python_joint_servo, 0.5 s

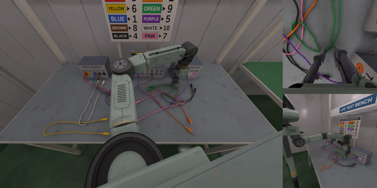R joints 2 94 86 88 -94 -94 9, 614 -410 32, 0 0 -100, 98 -18 0, 24. Torso joints 604. Base. Head -18 52. Camera 228 -23 526, 59 -19 -79, -31 -95 0
arm.servo_j([0.040, 1.639, 1.498, 1.539, -1.638, -1.642, 0.163])
arm.gripper.move(0.024)
torso.move(0.604)
base.move(0.000, 0.000, 0.000)
head.move(-0.315, 0.906)

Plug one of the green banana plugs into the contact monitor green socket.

arm.servo_j([0.004, 1.741, 1.433, 1.528, -1.736, -1.713, -0.174])
arm.gripper.move(0.036)
torso.move(0.605)
